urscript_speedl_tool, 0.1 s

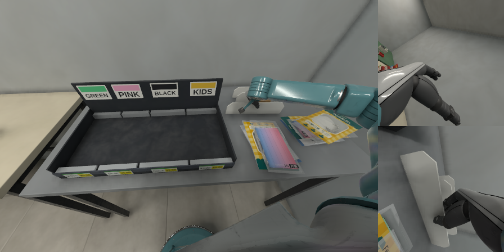R 337 399 499, 61 79 7, -11 0 99, 0, tips 15 39 124, 22 54 125, 4 54 126. L -320 -200 -73, 18 -24 95, 96 24 -12, 96, tips 15 12 123, 21 -106 124, 4 -106 125. Base. Head -20 48. Camera 460, 0 74 67, 100 0 0

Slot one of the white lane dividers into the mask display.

speedl(in_tool([-0.080, 0.001, -0.101, 0.00, 0.00, 0.00]), a=5) # right
rq_move(254) # right
set_thumb([0.000, 0.000, 0.000]) # right
set_index([0.000, 0.000, 0.000]) # right
set_middle([0.000, 0.000, 0.000]) # right
speedl(in_tool([0.000, 0.000, 0.000, 0.00, 0.00, 0.00]), a=5) # left
rq_move(0) # left
set_thumb([0.000, 0.000, 0.000]) # left
set_index([0.000, 0.000, 0.000]) # left
set_middle([0.000, 0.000, 0.000]) # left
set_base([0.000, 0.000, 0.00])
set_head([0.00, 0.00])
